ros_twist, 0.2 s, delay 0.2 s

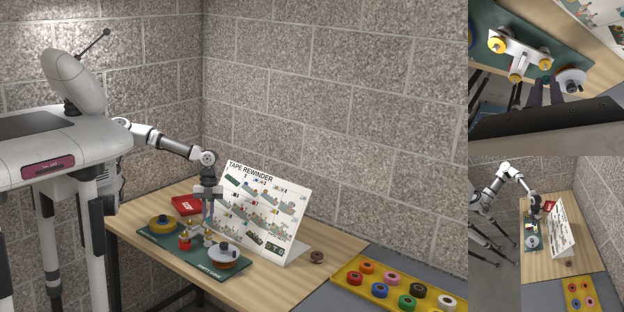R 618 -103 135, -24 -24 -94, 69 -73 1, 15. Base. Camera -472 -1221 996, 69 63 -36, 68 -73 3

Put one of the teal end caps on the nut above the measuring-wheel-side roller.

twist: {linear: {x: 0.003, y: -0.001, z: -0.065}, angular: {x: 0.00, y: 0.00, z: 0.00}}
gripper: {position: 0.000}
cmd_vel: {linear: {x: 0.000, y: 0.000}, angular: {z: 0.00}}
